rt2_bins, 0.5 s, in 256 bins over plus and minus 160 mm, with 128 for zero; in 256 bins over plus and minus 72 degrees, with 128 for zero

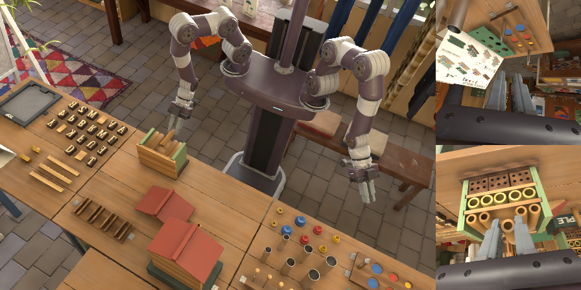R 382 -308 169, 62 2 -79, -4 100 0, 23. L 348 524 282, 50 58 -65, -76 65 1, 14. Base. Camera 1166 275 1352, -55 -25 -80, -49 87 6

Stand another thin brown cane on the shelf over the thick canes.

0 128 128 126 128 127 128 217 128 128 128 128 128 128 218 128 128 128
